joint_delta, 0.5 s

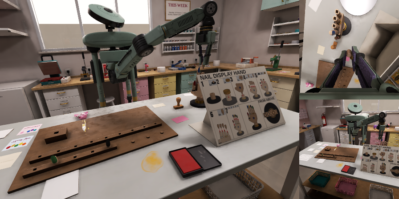R joints -17 121 -86 51 -66 112 -38, 631 427 298, -1 0 -100, 93 37 -1, 15. Torso joints 610. Base. Camera 1282 -126 378, -89 31 -34, 34 94 -6

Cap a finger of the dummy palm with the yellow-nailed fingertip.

R432511504528514494596485
